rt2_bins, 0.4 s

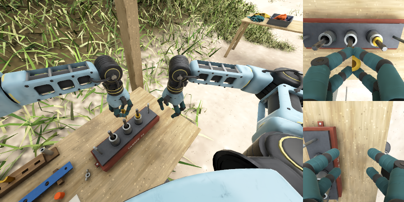R 373 -220 250, 0 0 -100, -91 -42 0, 44, tips 19 -30 131, 19 31 131, -19 31 131, -19 -30 131. L 436 -12 260, 0 0 -100, 42 -91 0, 0, tips 19 5 132, 19 -7 132, -19 -8 131, -19 5 131. Base. Camera 126 -29 675, 59 -23 -77, -36 -93 0

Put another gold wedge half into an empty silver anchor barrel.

0 128 128 128 128 128 128 154 128 128 128 128 128 128 128 128 128 128 128 128 128 128 99 131 125 128 255 128 128 128 128 128 128 128 128 128 128 128 128 128 128 128
